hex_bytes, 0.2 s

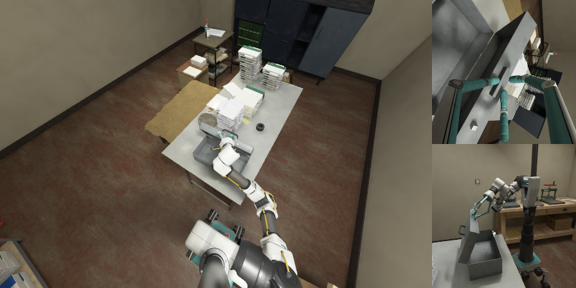R 56 799 548, -2 62 78, 35 -73 59, 24, tips 0 -17 199, 17 9 200, -17 9 200. Camera 1141, 0 85 52, 100 0 0

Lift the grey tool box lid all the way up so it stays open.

79397A8E498C83C8BDDC28007EC80D800800800800800800
